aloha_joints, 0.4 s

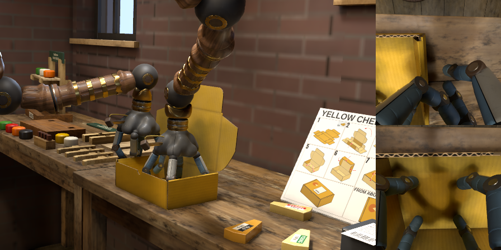R joints 23 70 -121 84 71 -58 27, 620 -48 20, 0 1 -100, 71 71 1, 101, tips 0 -62 178, 58 0 178, 0 58 178, -60 0 177. L joints 14 15 -33 91 3 -108 -26, 609 151 53, -4 11 -99, -71 70 10, 75, tips 0 25 179, -26 0 114, -3 -70 179, -25 1 179. Torso joints 542. Base. Camera -273 -1224 452, 61 77 -16, 79 -62 4
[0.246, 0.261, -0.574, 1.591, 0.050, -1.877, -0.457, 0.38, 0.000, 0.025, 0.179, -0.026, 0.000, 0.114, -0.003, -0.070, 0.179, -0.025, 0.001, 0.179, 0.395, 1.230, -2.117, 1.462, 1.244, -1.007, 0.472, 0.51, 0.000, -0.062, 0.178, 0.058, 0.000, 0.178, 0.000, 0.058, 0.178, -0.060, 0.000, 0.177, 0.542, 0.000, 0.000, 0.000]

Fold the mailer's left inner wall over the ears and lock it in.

[0.211, 0.291, -0.616, 1.526, -0.056, -1.912, -0.414, 0.31, 0.000, 0.025, 0.180, -0.026, 0.000, 0.113, 0.002, -0.056, 0.177, -0.025, 0.001, 0.179, 0.416, 1.203, -2.124, 1.443, 1.237, -0.956, 0.429, 0.52, 0.000, -0.061, 0.179, 0.060, 0.000, 0.179, 0.000, 0.060, 0.178, -0.061, 0.000, 0.179, 0.541, 0.000, 0.000, 0.001]
